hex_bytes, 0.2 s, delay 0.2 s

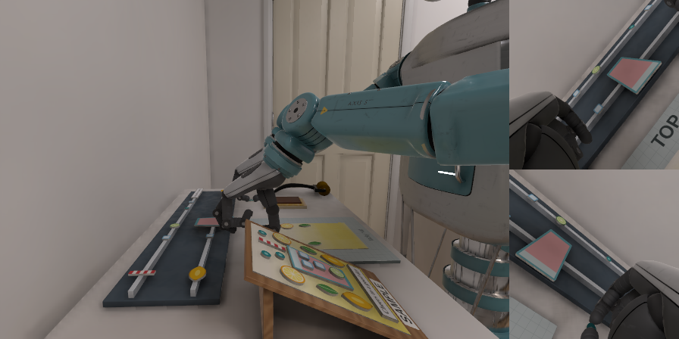R -11 196 646, 0 100 -1, -99 0 12, 1, tips 18 34 106, 19 56 108, 7 44 64. L -14 196 449, 0 100 0, 98 0 -18, 24, tips 16 -20 106, 16 -73 108, 6 -43 74. Base. Camera 234, 0 17 99, 100 1 0

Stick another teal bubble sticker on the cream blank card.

90573380F7F7808884FF28008008008008008008008008006C161B7FF8027F377CC0A800800800800800800800800800800800800
